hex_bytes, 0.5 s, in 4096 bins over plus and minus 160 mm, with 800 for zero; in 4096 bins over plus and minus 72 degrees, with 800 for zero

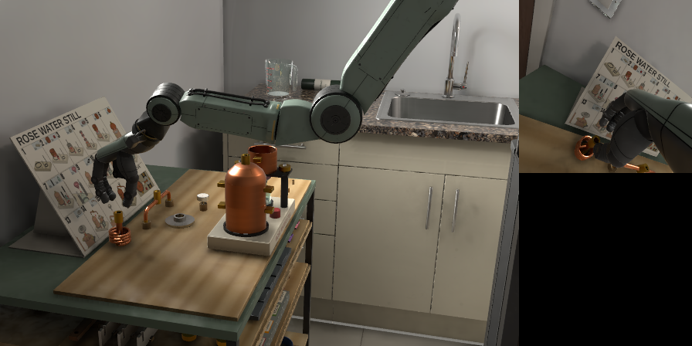R -313 520 1307, -4 100 3, -87 -5 49, 33, tips 20 30 149, 30 82 150, 8 82 149, -13 48 80. Base. Camera 1504, 0 33 94, 100 -1 0

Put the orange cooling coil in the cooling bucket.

8067FB851800800800B5F800800800800800800800800800800800800800800800
